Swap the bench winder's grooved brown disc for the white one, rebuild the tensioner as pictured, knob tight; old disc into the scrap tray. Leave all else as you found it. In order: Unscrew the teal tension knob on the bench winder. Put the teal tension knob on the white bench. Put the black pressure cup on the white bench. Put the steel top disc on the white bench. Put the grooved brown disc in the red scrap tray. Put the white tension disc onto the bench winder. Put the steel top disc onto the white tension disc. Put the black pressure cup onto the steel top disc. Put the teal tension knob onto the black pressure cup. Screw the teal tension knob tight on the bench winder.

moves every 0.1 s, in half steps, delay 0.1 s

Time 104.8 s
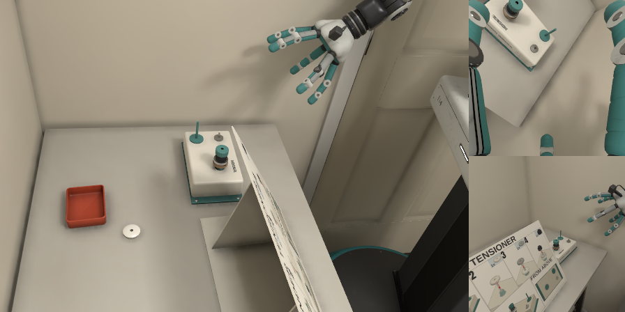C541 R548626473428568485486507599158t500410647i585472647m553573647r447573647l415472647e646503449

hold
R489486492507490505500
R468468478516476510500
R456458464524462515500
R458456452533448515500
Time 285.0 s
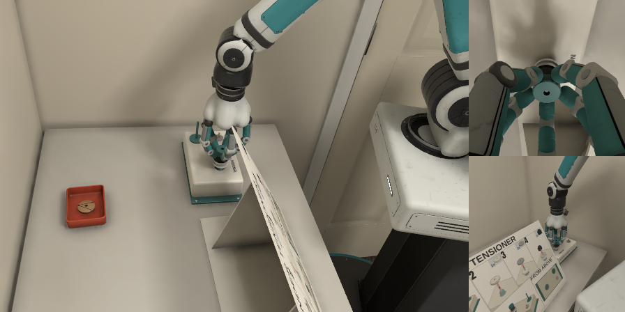C541 R513663441500600500578500438025t500479648i520493648m512516648r488517648l480494648e582526434

R500500502500598500500t500519490i476508485m486481485r514481485l522506486
R500498502500600500500t500524486i469511478m481475478r518474479l530508479
R502498502500600500500i470511479
R502496502500602500500t500522487l529506480
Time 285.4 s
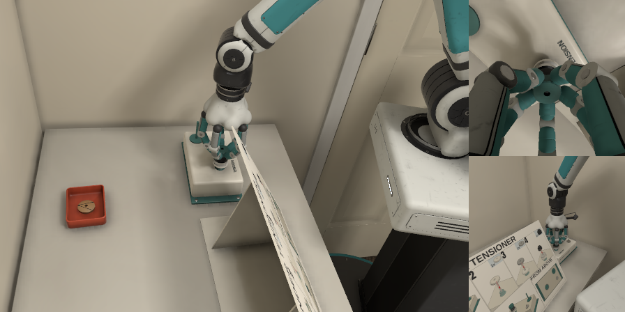C541 R513664441500600499511500401022t500481647i519494647m512515647r489516646l481496647e582526434

R502496502500602500500
R502496502500600500500m480476479l529505480
R502496502500600500500
R502498502500602500500
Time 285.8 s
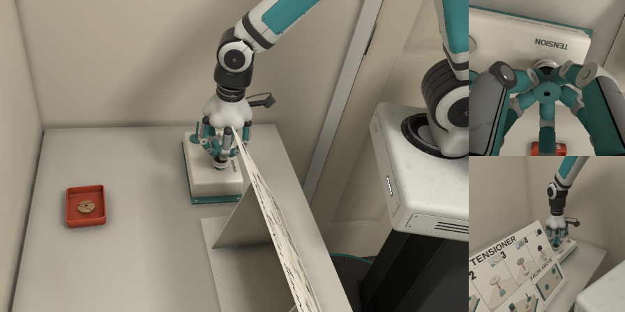C541 R513664441500600500439500421022t500481647i519494647m512514647r489516646l481496646e582526434

R502498502500602500500
R502496502500602498500m478478480r516475481l529503481
R502496500500602500500m477478479r514474481l529501481
R502496500500602500500i471513479m476479479l529500481
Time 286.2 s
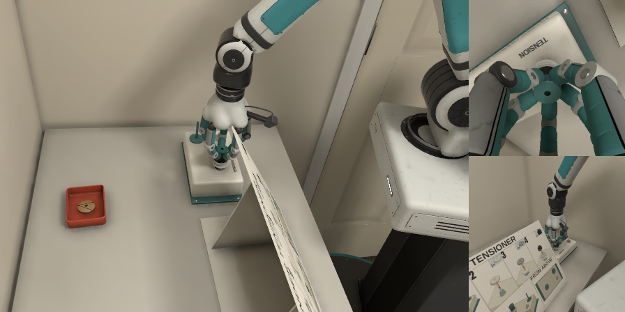C541 R512664441500600500401500486022t500481647i518492647m514513647r492517646l482498646e582526434

R502496500500588500500i472514479m475480479r512474481l530498481
R502496500500548500500
Ri472516479m473481479r510473481l530495481
R502496500500504502500i473517480m472482479r509472482l531494481
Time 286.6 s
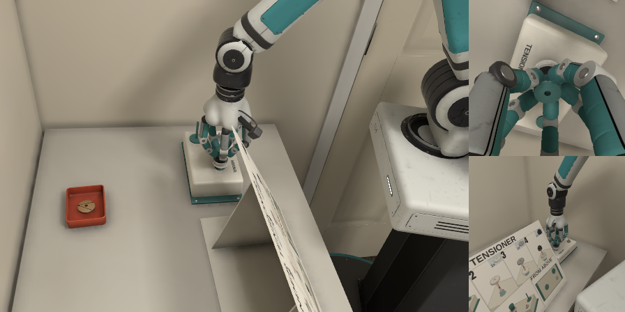C541 R513664441500600500406500534022t500481647i518491647m516512647r493517646l481498646e582526434

hold
Rt501522487i473518479m471483479r508471482l531493481
Rt500514493i482512489m483486488r506482490l520500489
Rt500502499i497502499m497498499r501497499l504500499
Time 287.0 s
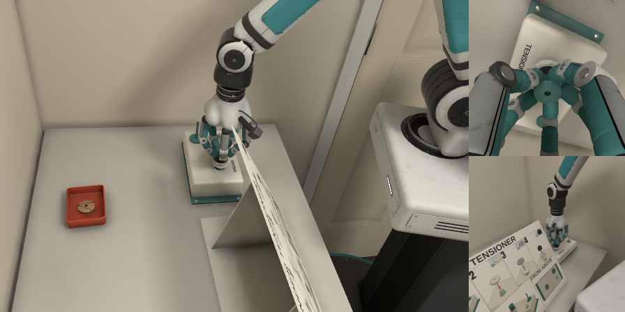C541 R513664441500600500406500534022t500481647i518491647m515512647r493517646l481498646e582526434

Rt500499500i500499500m501500500r500501500l499500500
Ri501500500m500501500
R500498500500500500500t500500499r499500499
Rt500500499i501501499m500501499l500498499
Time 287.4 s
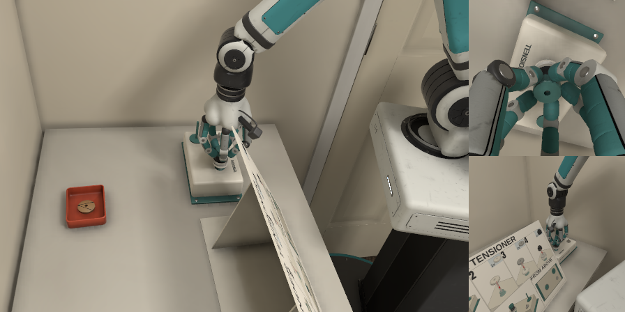C541 R513664441500600500406500535027t500479647i520490648m517513647r492520647l479499647e582526434

Rt500497499i504499499m502504499r498502499l498497499
R502496502498498500500t500493499i507499499m503509499r493505499l494494499
R502484502t500488499i510499500m503511500r491507500l490492500
R502456502500502500500t500489500i511499500m503511500r490508501l489493500
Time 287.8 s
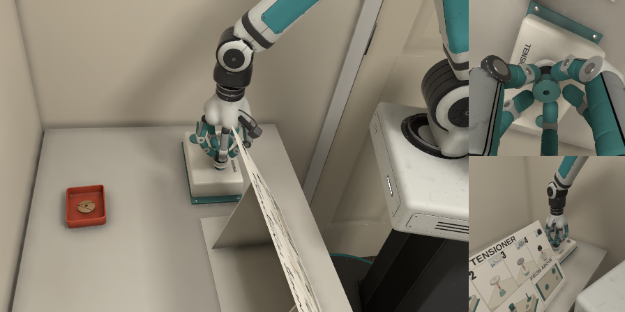C541 R512663441500600499406500534035t500474646i524490646m518518646r488522645l475495646e582526434

R504426501503504504500t500490500i511498500m504510500r491508501l489495500
R504404501502502516500t500491500i511497500m505510500r492509500l490496500
R506402499502500530500t500492500i509498500m505508500r494507500l492497500
R508416501505500546500
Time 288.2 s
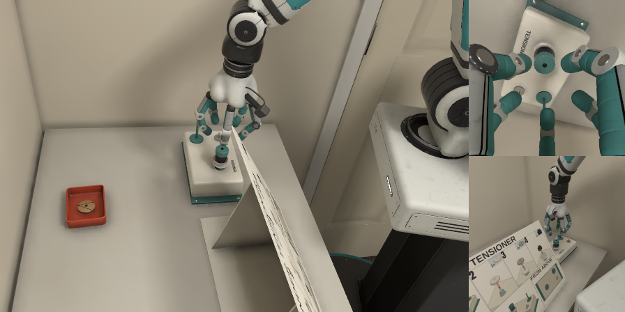C541 R512649441494600501407494535058t500462646i535488646m522529646r479530646l464489646e594521432

R508434501506500554500
R506450501506500552500
R504464501504500540500
R502482502501500522500
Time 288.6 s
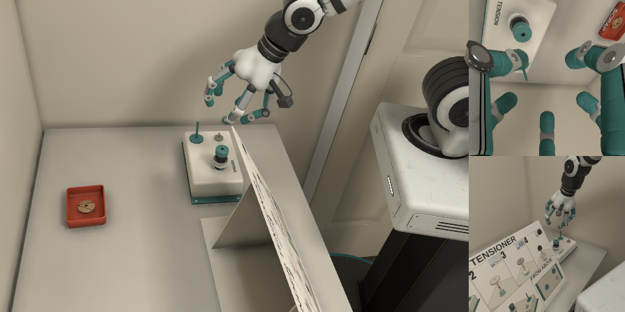C541 R513632441455589505417456534069t500457646i541487646m525534646r475535646l459487646e621516430

hold
hold
hold
hold
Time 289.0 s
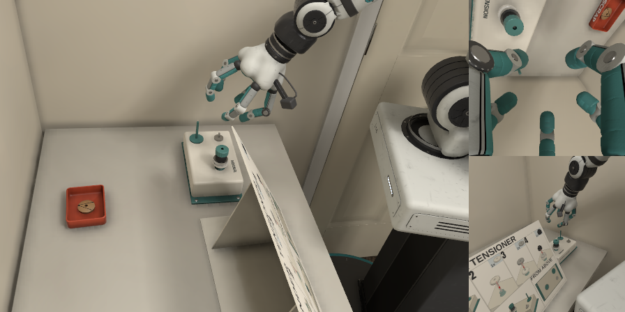C541 R513631441450586505420451534070t500457646i541487646m526534646r475535646l459487646e626517429

hold
hold
hold
hold
